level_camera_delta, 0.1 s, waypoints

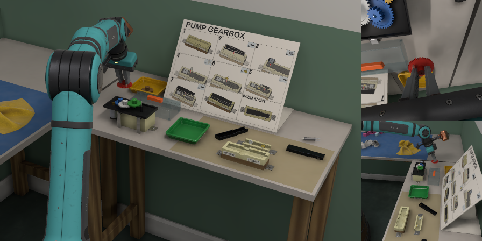R -163 893 1865, 13 92 36, -94 0 34, 14. Camera 986, 2 49 87, 100 -3 0

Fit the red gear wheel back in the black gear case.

R518467458500474500486
